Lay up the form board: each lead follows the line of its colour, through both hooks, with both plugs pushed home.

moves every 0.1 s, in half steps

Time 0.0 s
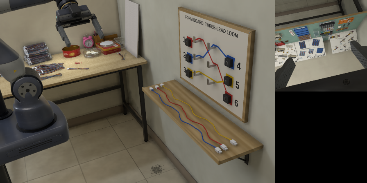C527 R449573501540564435585500552110e348533507

hold
B504500499
B513500497
B525501494
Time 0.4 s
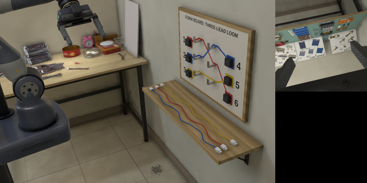C527 R451573502540564435586500552110e350534508

B537501492
B548501490
B555501488
R502500500 B561501486
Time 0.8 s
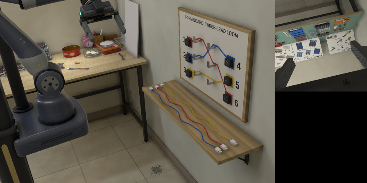C527 R470573510537564433587500549110e367533519

B563501486
B563501486
B560501486
R500500498 B555501487
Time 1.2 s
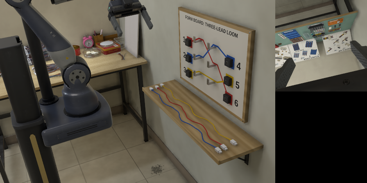C527 R494573519535564432589500545110e391534532

B547501489
B536501492
B525501495
B512500497
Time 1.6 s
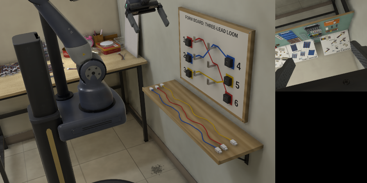C527 R506573523533564431590500543110e405533539

hold
hold
hold
hold
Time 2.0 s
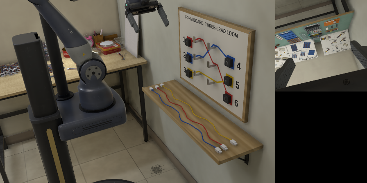C527 R506573523533564431590500543110e406534539

hold
hold
E499497
E496483
E492468
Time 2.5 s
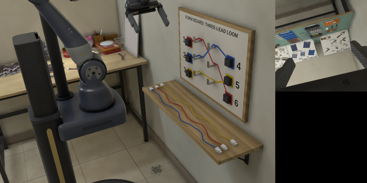C527 R506573523533564431590500543110e406534539

E491463
E493473
hold
hold
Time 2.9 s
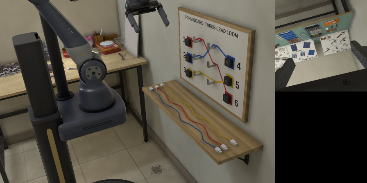C527 R506573523533564431590500543110e406534539

hold
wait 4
R500508500e500508500
R500518500e500518500
R502528498e500530500
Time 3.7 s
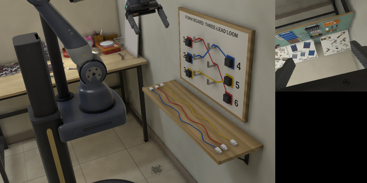C527 R506574523533564431590500543110e406535539

R502536498e500538500
R502546500e500542500
R500554500e500542500
R500550500e500542500
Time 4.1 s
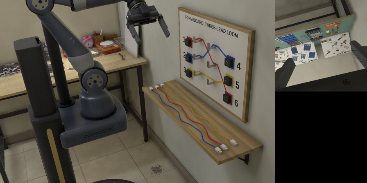C527 R506585523533564431590500543110e406544539

R500540500e500540500
R500538500e500540500
R502542498e500542500
R502542498e500542500
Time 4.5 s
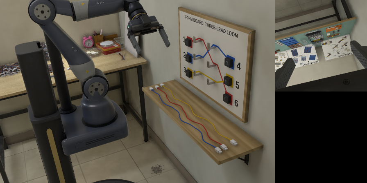C527 R506594523533564431590500543110e406553539

R500540500e500542500
R500540500e500542500
R500542500e500542500
R502542498e500540500
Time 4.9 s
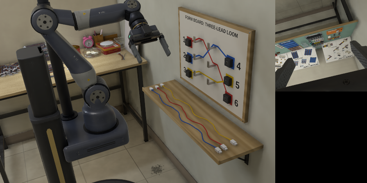C527 R506602523533564431590500543110e406562539

R502540498e500540500
R500538500e500540500
R500538500e500540500
R500540500e500540500
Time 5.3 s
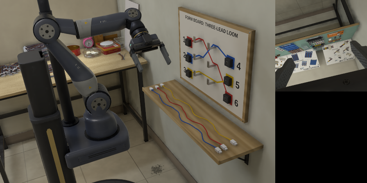C527 R506611523533564431590500543110e406571539

R502540500e500540500
R502540500e500540500
R500538498e500540500
R500534498e498540500
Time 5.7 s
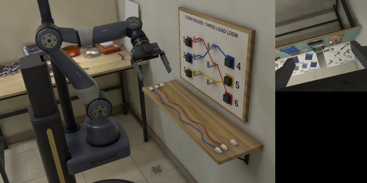C527 R506621523533564431590500543110e406579539

R500526500e500540500
R502516500e500528500
hold
hold
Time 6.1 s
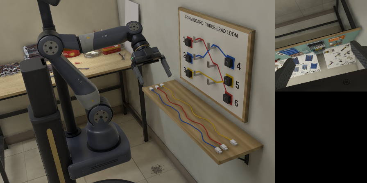C527 R506624523533564431590500543110e406585539

R500502500
R500510500
R500522500e500518500
R500532498e500536500
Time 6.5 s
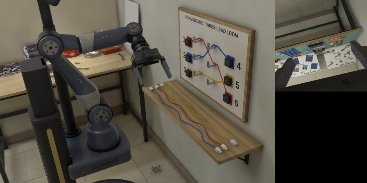C527 R506627523533564431590500543110e406586539

R500532498e500538500
R502520500e500522500
hold
hold
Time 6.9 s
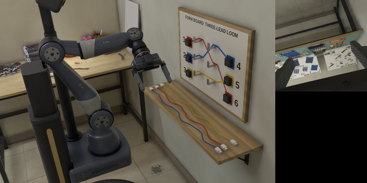C527 R506631523533564431590500543110e406592539

hold
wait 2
R500504498
R500506498
hold
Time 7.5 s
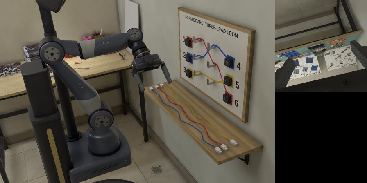C527 R506632522533564431590500543110e406592539

hold
R507506527508500505460
R515514554515502510460
R522520579521504512460
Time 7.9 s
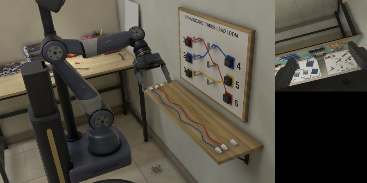C527 R507633528531569434590501543096e410590539

R524524595527504515460
R523526603529502515460
R519524605527500513460
R517524606527500513461
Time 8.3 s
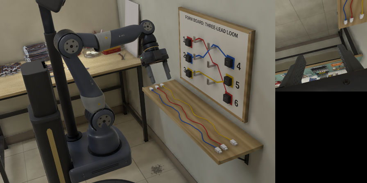C527 R512638550522583449591502542060e425586542

R515524606527500513500
R513524608527500511500
R511522608527500511500
R509522607525500511500
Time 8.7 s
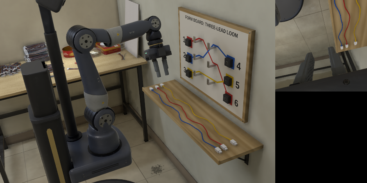C527 R515643573515593465591501542030e437585547

R507522609525500509500
R505520607525500509500
R503520607525502509500
R503520607525502509500
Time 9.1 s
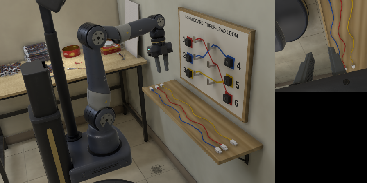C527 R516647597508598482591500542030e447585555

R503520609525500511500
R501520609525500511500
R501522609525500509500
R501522607525502509500
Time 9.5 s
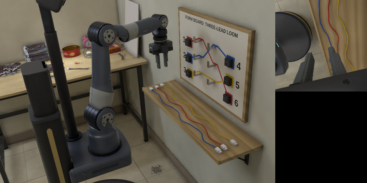C527 R517652620501600499591499542030e455587563

R501522607525502511500
R501524607525502511500
R501526607525502511500
R501528605523502510500
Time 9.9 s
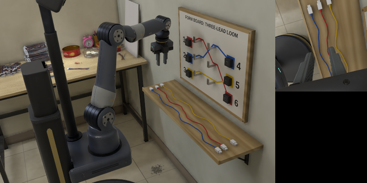C527 R517657643493598516591500541030e463591574

R503532605523502510500
R504536601525502511500
R504538597523502510500
R504530577519502508500
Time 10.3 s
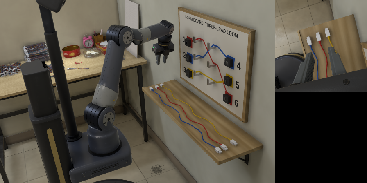C527 R518665666486594532592501540030e471598585

R503520553514502503500
R501508526508502501500
hold
R500500498502500500500
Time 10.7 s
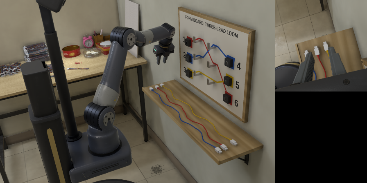C527 R518668673484591538592500539030e473600588

hold
Re500506498
R500506498e500512498
R500518498e500522500
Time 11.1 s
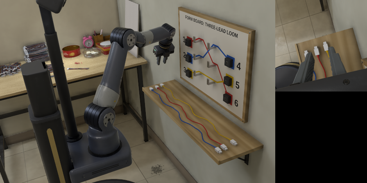C527 R518668673484591538592500539030e473602588

R500532498e500532500
R500546498e500540500
R498550498e500542500
R498542498e500540500
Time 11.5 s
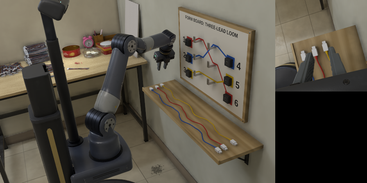C527 R518678673484591538592500539030e474610588

R500534498e500538498
R500534498e500538498
R500536498e500540500
R500538498e500540500
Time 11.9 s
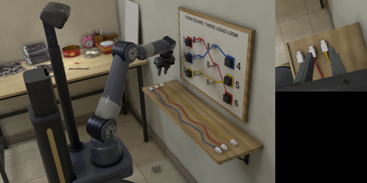C527 R518687673484591538592500539030e474618588

R500538498e500540500
R498538498e500540500
R498538498e500540498
R498530498e498540498
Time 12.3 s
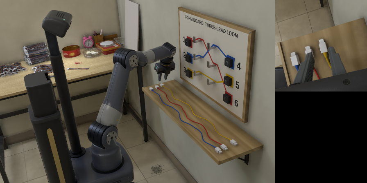C527 R518695673484591538592500539030e474627588

R500516498e498532498
R500504498
hold
hold
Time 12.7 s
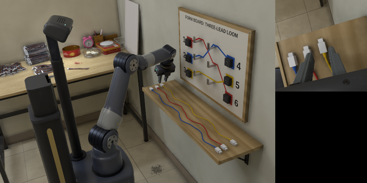C527 R518698673484591538592500539030e473631588

hold
hold
R498518504
R495538510502498498500
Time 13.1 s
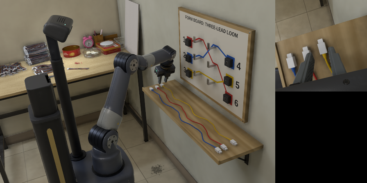C527 R518701674484591538592500539030e474631589

R493540511
R495526510
R497514506
hold
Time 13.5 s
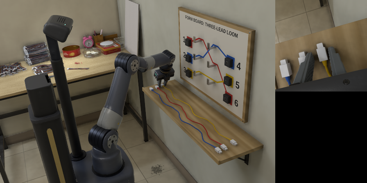C527 R517706676484591539592499540030e474633591

hold
R498498496500500500470
hold
R500498498
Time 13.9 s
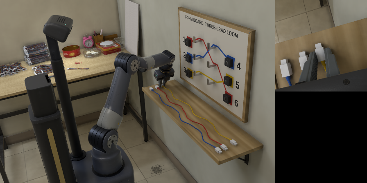C527 R517706676484591538592499540016e474633591

hold
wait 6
R498496496
hold
hold
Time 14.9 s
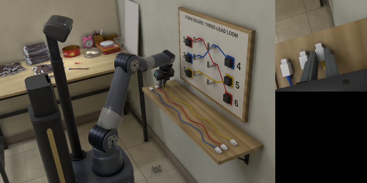C527 R517706676484591538592499540015e474632590

hold
R497476494
R495452489502504502500
R493448485507512511500
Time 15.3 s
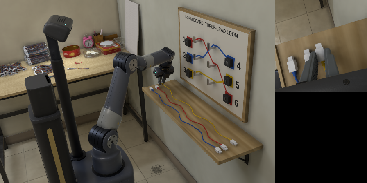C527 R516699675484590540593500538015e473631589

R493458485512518521500
R498468484513522526500
R498472484513524526500
R498476480513524526500
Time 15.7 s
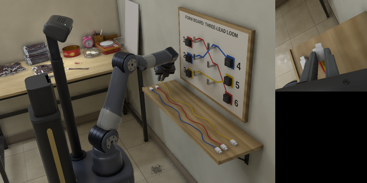C527 R516693671476582552596514522015e472628583

R500476476513522528500
R505476474513522528500
R505476472513524528500
R507480471511524527500
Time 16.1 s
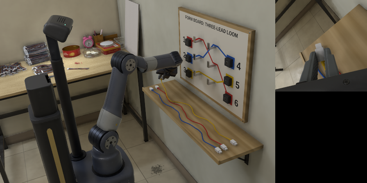C527 R517688666470570564594533508015e472625577

R509480469511522527500
R509480467513522528500
R511480467513522528500
R515482467511522527500
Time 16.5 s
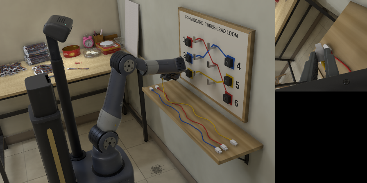C527 R519684659468557576586551497015e472624571

R517484468511522527500
R518482466511522527500
R520482466511522527500
R522484466513522530500
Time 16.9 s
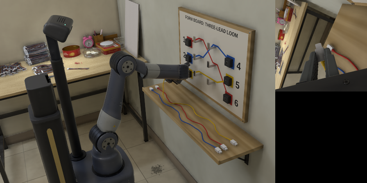C527 R523681652471544585572569489015e472623567

R523486468513522530500
R525486468513520528500
R525486470513520528500
R525488470513520530500
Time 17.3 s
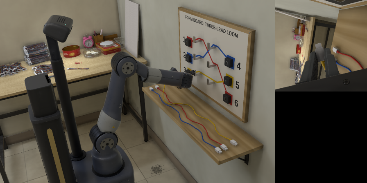C527 R528678646476531592556582487015e473622563

R527488473513520530500
R527490475513520530500
R527490477515520530500
R526492481515520528500
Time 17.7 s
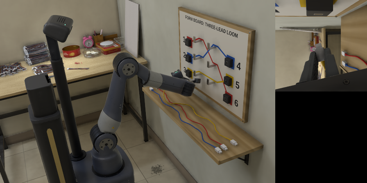C527 R534676641485517598533594489015e475623561

R526492485513518528500
R525494491513520530500
R523496494513520530500
R518496498511518527500
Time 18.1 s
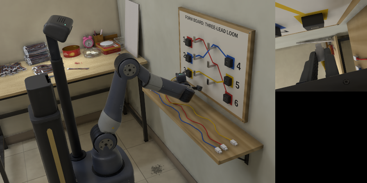C527 R540675639497505600511599496015e476623560

R516496500510514523500
R508498501507510513500
R502500500
hold
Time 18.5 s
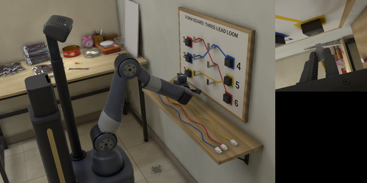C527 R542675639505500600500600500015e476623561

hold
R508498505500496498500
R515496510500494498500
R517498510
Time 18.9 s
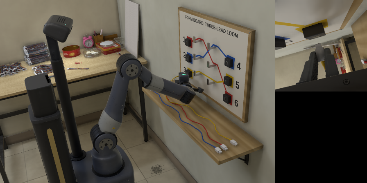C527 R544674640502500600501600500015e478624561

R516498506
R516498506
R516500506
R516498506
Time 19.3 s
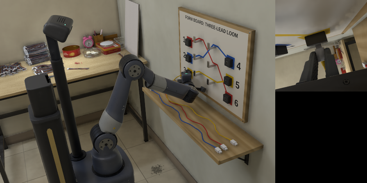C527 R547674641501500600501600500015e481626562

R517498508
R523498510
R523498510
R515498508
